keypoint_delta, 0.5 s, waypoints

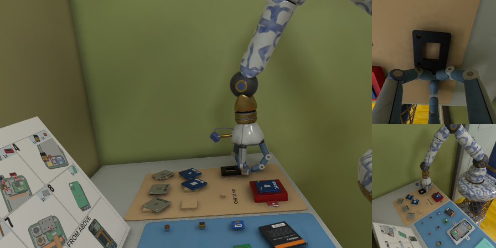R 148 323 740, 0 100 0, 49 0 87, 10, tips 0 -13 133, 11 7 133, -12 7 132. Camera 1126, -2 21 98, 99 11 0

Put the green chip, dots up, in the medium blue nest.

R510463477497499518471498504t500501499i497498498m503498498
